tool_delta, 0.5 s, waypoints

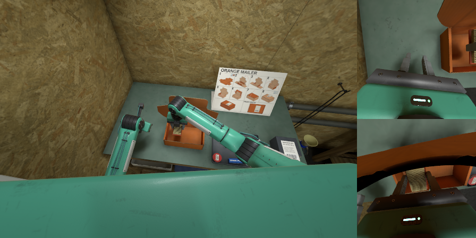R -3 737 409, 1 100 -1, 99 -1 -14, 53. L -192 716 412, 7 88 47, 93 12 -35, 31. Base. Head -3 58. Camera 851, 0 85 53, 100 0 0

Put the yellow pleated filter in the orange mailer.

R500500541500500500496 L500500500 B500500500 E500500
